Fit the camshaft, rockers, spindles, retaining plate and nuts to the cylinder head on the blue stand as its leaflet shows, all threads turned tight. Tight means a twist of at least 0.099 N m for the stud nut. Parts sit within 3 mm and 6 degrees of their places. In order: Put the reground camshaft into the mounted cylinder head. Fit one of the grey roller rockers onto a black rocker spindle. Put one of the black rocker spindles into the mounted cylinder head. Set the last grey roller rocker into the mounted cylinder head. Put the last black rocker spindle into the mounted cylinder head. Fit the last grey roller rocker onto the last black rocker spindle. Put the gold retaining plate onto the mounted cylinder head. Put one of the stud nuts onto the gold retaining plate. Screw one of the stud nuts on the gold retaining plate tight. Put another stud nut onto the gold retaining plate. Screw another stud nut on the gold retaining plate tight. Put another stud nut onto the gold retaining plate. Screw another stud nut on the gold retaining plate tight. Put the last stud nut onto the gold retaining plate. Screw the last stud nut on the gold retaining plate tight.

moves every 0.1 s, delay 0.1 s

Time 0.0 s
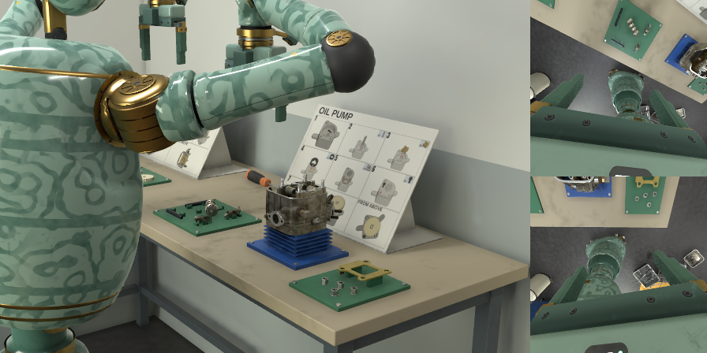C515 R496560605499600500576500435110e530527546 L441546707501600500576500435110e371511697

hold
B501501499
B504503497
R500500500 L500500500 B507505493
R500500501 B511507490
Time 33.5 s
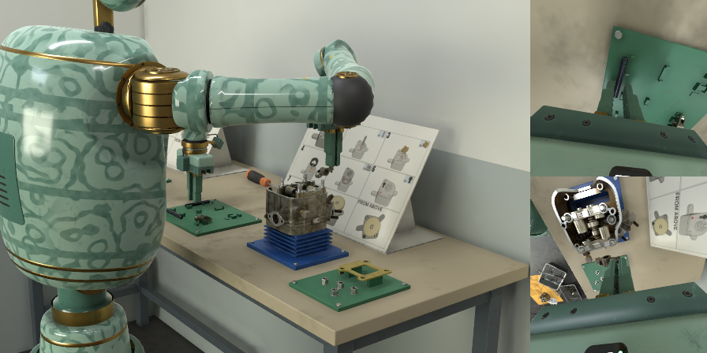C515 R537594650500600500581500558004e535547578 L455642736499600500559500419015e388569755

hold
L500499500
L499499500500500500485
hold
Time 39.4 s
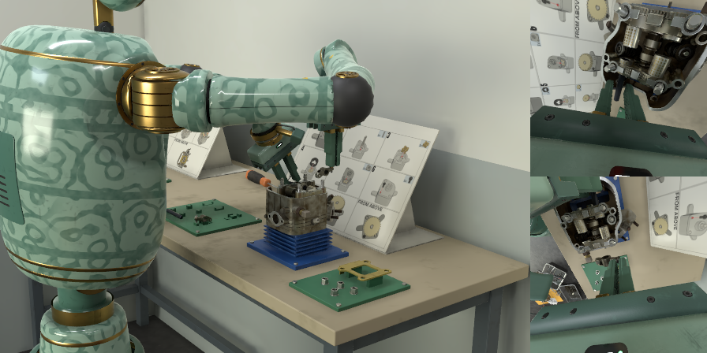C515 R537594650500600500581500558004e535547578 L516610670540587530430550449015e455559715

hold
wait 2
L496492498e500498500
R498499501 L493485495500500500484
R493499509 L493487497496501500500
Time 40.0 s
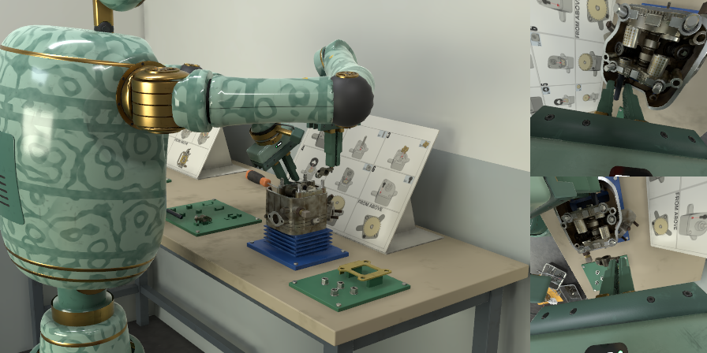C515 R536594650499600500581500558004e535546579 L514606669540587530430550449004e455558715

R487499518500499500500 L494494500492502500500
R483500524 L495500505487502500500
R481501525 L495502507482503501500
R486505517 L495502508480504501500
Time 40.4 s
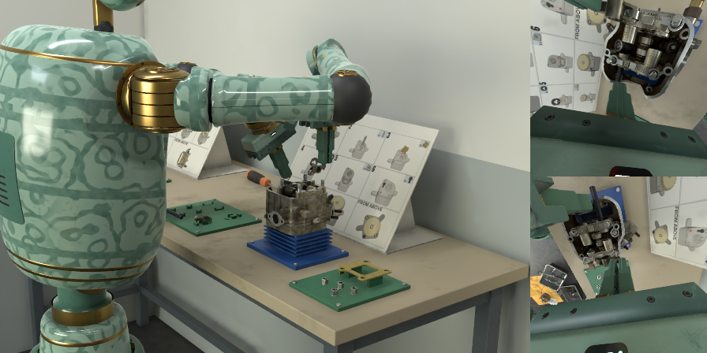C515 R530595659500600500581501559004e534547588 L512605670540591511428539443000e449562723

R493509508 L494502507480504500500
R498513502 L494502507479504500500
R499513500 L495502507479504500500
R499508500 L495501507479504499500
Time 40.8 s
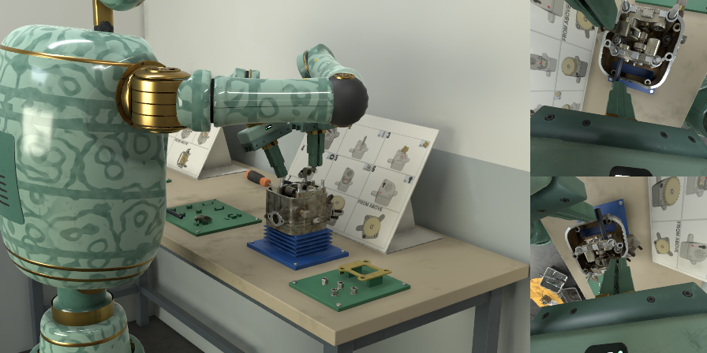C515 R528599661499600500581500559004e534550590 L510606673540590484424523439000e437572733

L494500507480504499500
L494500506482504500500
L496500505484504500500
L498502504488502500500
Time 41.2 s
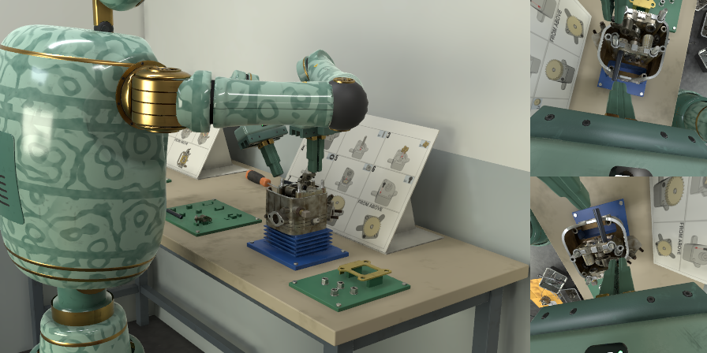C515 R528600662500600500581500559004e534551590 L508606677539581457421506440000e426580738

L498504502493501499500
L499507500
L501509498499500500500
L501511497
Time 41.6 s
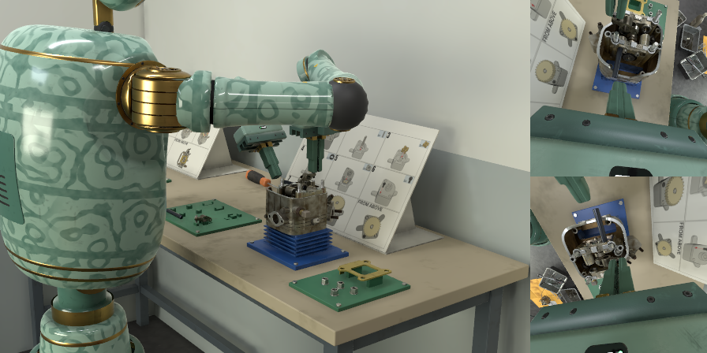C515 R528600662500600500581500559004e534551590 L508608678539577449419501441000e424584737

L501511497
L500507498
hold
hold
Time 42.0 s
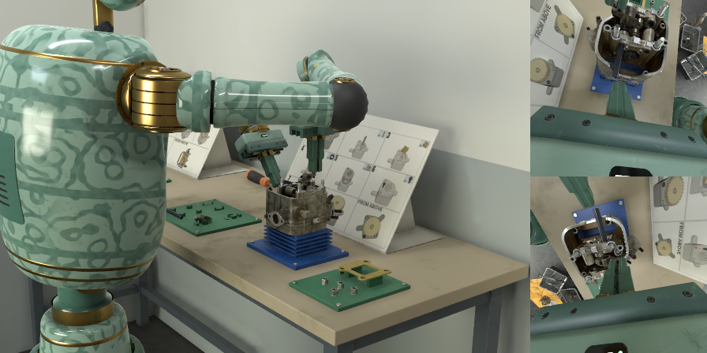C515 R528600662500600500581500559004e534551590 L509612677538577448420500441000e424586736

L500499500
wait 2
R500502500
R500504500500499500500
R500503500
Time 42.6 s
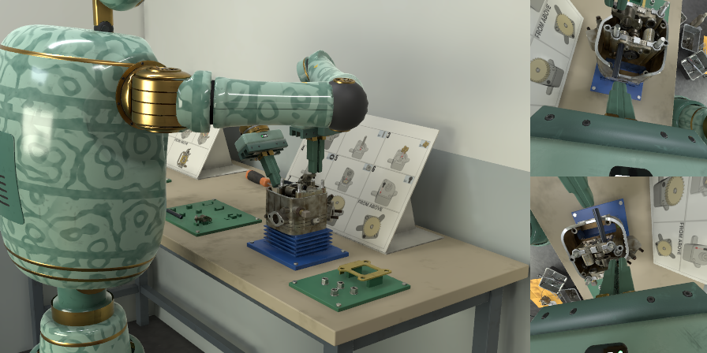C515 R528601662499600500581500559004e534551590 L509612677538577448420500441000e424585736

hold
hold
R500499499
hold
hold
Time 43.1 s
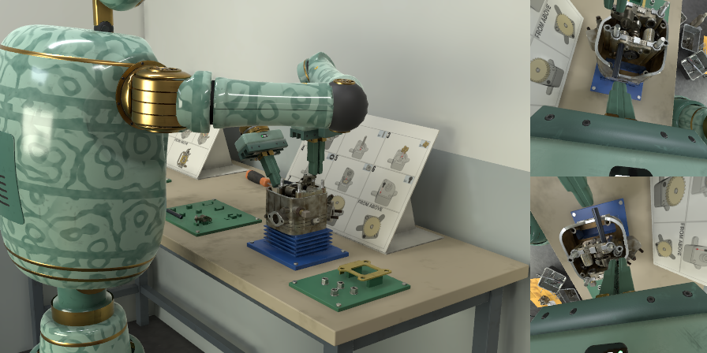C515 R529602662499600500580500559004e534551590 L509612677538577448420500441000e424585736

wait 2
R500503499
R500507499
R499508499
R499507500
